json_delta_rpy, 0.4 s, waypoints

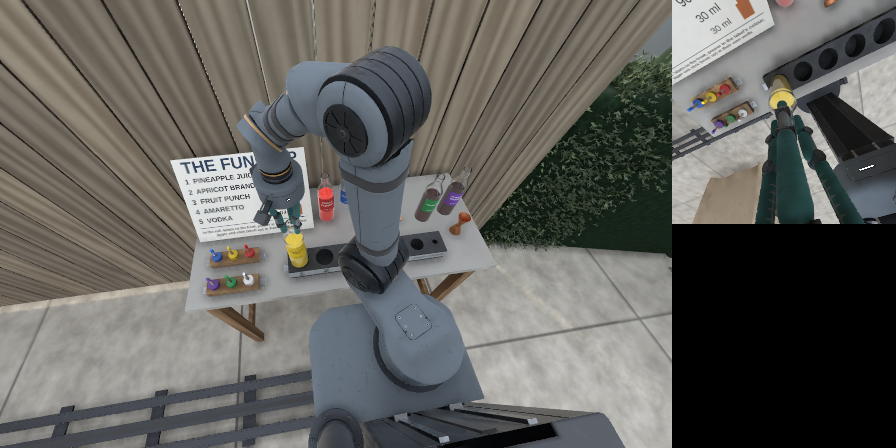R 390 221 263, 0 1 -100, 29 -96 -1, 26. Camera 10 158 839, 54 -8 -84, -15 -99 0

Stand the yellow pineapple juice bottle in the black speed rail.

{"arm": {"position": {"x": -0.5, "y": 0.3, "z": -28.8}, "grip": 0.11}}
